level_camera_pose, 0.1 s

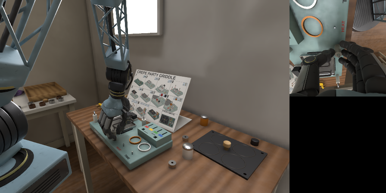R -150 400 655, -18 98 8, -82 -10 -57, 17, tips 0 -20 175, 30 13 176, 0 20 179, -30 14 176. Base. Camera 484, -1 34 94, 100 3 0
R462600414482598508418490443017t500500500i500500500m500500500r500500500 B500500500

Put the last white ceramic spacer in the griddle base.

R463600414482598508418490443018t500499500i500501500
